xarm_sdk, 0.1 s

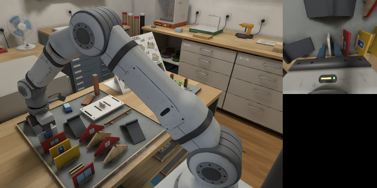R 621 239 39, 0 0 -100, -100 -8 0, 26. Base. Camera -56 345 585, 63 -57 -52, -67 -74 1
arm.set_servo_cartesian([621.1, 238.8, 39.0, 179.8, 0.2, -85.3])
arm.set_gripper_position(203)
base.move(0.0, 0.0, 0.0)

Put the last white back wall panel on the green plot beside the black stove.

arm.set_servo_cartesian([620.5, 238.4, 39.7, 179.8, 0.2, -85.3])
arm.set_gripper_position(15)
